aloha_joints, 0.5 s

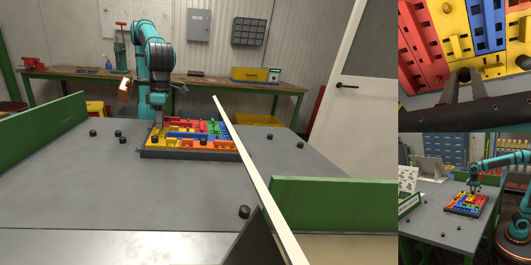R joints 3 -13 117 -1 76 108, 516 -28 54, 0 -1 -100, 93 -37 1, 21. Camera 1130 -166 303, -83 40 -39, 40 91 7
[0.056, -0.226, 2.044, -0.011, 1.318, 1.893, 0.19]

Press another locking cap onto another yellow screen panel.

[0.056, -0.223, 2.048, -0.009, 1.312, 1.891, 0.00]
